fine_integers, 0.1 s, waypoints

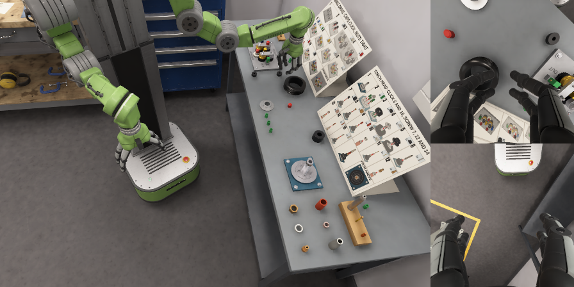R 430 -160 974, 0 0 -100, 0 100 0, 126, tips 18 -74 147, 18 74 147, -18 74 147, -18 -74 147. L 314 628 896, 0 0 -100, -100 -7 0, 26, tips 19 21 146, 18 -21 147, -18 -21 147, -18 21 147. Base. Camera 950 -231 1761, -45 32 -83, 56 83 2
43007,-15978,97407,20,-31384,-32,12610,1842,-7385,14667,1842,7368,14672,-1842,7371,14671,-1842,-7372,14670,31390,62772,89632,-23025,21362,89,2562,1861,2063,14644,1842,-2099,14668,-1842,-2083,14692,-1842,2123,14686,0,0,0

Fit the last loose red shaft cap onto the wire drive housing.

43011,-15937,97415,-93,-31400,-58,12610,1842,-7381,14668,1842,7362,14674,-1842,7362,14674,-1842,-7362,14674,36935,60271,88632,-24423,19852,-20,2554,1862,2095,14709,1842,-2037,14642,-1842,-2017,14640,-1842,2045,14634,28,75,1
